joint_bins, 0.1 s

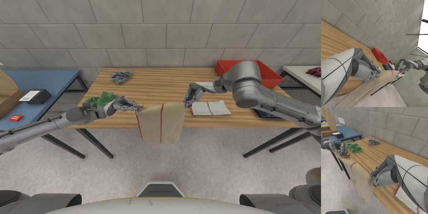R joints 41 66 -33 144 72 -66 66, 475 -125 249, -24 40 -88, 91 42 -6, 0, tips 19 52 133, 27 59 137, 5 44 132, -11 51 131. L joints 22 73 -39 135 118 -8 33, 476 119 222, -22 -96 -15, -97 23 -1, 0, tips 18 -48 134, 27 -54 136, 6 -52 136, -11 -51 131. Torso joints 725. Base. Head 0 49. Camera 133 1 621, 66 0 -75, 0 -100 0

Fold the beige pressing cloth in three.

125 126 126 128 123 128 127 1 128 128 128 128 128 128 128 128 128 128 128 128 126 126 128 126 129 126 123 0 128 128 128 128 128 128 128 128 128 128 128 128 128 128 128 128 128 128
